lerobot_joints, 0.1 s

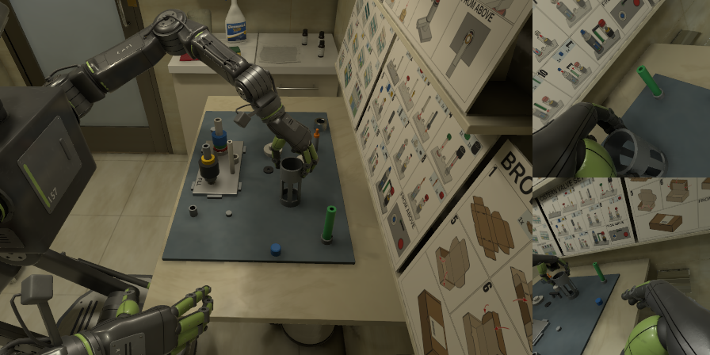R joints 74 98 -68 119 -48 41 -154, 402 -280 180, -1 82 -57, 100 1 -1, 96, tips 15 -12 123, 21 106 124, 4 106 125, -13 107 122, -28 104 102. L joints 115 27 -116 82 94 -49 36, 608 96 122, 0 0 -100, -93 36 0, 51, tips 15 -13 124, 24 -79 125, 6 -79 125, -10 -40 63, -21 -39 57. Torso joints 343. Base. Camera 563 -555 674, -2 74 -67, 100 2 0
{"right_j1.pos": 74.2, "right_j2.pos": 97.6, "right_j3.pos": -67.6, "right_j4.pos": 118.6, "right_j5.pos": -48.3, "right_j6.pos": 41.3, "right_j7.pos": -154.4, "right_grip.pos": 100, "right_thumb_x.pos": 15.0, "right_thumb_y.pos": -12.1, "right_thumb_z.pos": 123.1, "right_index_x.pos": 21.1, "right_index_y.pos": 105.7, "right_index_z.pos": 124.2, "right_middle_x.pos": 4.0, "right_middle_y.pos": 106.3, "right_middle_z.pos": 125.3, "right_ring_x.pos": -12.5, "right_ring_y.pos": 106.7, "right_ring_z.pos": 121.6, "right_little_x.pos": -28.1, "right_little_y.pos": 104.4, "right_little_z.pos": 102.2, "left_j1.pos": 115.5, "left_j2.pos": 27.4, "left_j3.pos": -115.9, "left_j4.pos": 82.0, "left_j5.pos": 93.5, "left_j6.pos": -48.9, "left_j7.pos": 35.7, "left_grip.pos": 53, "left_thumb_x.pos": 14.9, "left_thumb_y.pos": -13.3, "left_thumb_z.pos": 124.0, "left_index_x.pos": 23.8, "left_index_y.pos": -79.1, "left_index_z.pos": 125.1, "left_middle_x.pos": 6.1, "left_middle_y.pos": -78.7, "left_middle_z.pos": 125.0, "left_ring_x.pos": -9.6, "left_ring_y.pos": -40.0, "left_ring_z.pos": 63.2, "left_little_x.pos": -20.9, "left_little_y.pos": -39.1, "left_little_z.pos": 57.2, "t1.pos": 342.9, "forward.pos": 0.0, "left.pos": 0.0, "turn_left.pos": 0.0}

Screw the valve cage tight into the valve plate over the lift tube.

{"right_j1.pos": 74.2, "right_j2.pos": 97.6, "right_j3.pos": -67.6, "right_j4.pos": 118.6, "right_j5.pos": -48.3, "right_j6.pos": 41.3, "right_j7.pos": -154.4, "right_grip.pos": 100, "right_thumb_x.pos": 14.9, "right_thumb_y.pos": -12.0, "right_thumb_z.pos": 123.1, "right_index_x.pos": 21.1, "right_index_y.pos": 105.6, "right_index_z.pos": 124.3, "right_middle_x.pos": 3.9, "right_middle_y.pos": 106.3, "right_middle_z.pos": 125.3, "right_ring_x.pos": -12.6, "right_ring_y.pos": 106.7, "right_ring_z.pos": 121.6, "right_little_x.pos": -28.2, "right_little_y.pos": 104.3, "right_little_z.pos": 102.2, "left_j1.pos": 115.7, "left_j2.pos": 27.5, "left_j3.pos": -115.8, "left_j4.pos": 82.2, "left_j5.pos": 93.6, "left_j6.pos": -49.1, "left_j7.pos": 35.8, "left_grip.pos": 37, "left_thumb_x.pos": 15.9, "left_thumb_y.pos": -31.3, "left_thumb_z.pos": 122.0, "left_index_x.pos": 22.8, "left_index_y.pos": -69.1, "left_index_z.pos": 124.1, "left_middle_x.pos": 6.1, "left_middle_y.pos": -68.7, "left_middle_z.pos": 123.0, "left_ring_x.pos": -9.6, "left_ring_y.pos": -40.0, "left_ring_z.pos": 60.2, "left_little_x.pos": -19.9, "left_little_y.pos": -39.1, "left_little_z.pos": 54.2, "t1.pos": 343.0, "forward.pos": 0.0, "left.pos": 0.0, "turn_left.pos": 0.0}
